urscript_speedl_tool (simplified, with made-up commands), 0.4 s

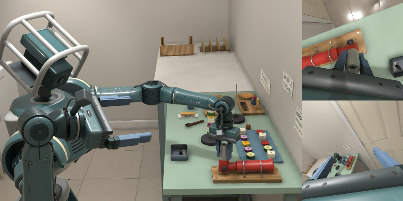R -56 348 751, 88 17 45, 37 34 -86, 110. L 240 776 1296, 0 100 -1, -82 0 58, 33. Base. Camera 1754, -2 38 93, 100 6 0

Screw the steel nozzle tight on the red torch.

right: speedl(in_tool([0.000, 0.000, 0.000, 0.00, 0.00, 0.00]), a=5)
right: rq_move(0)
left: speedl(in_tool([0.000, -0.001, 0.000, -0.01, -0.01, 0.78]), a=5)
left: rq_move(253)
set_base([0.000, 0.000, 0.000])
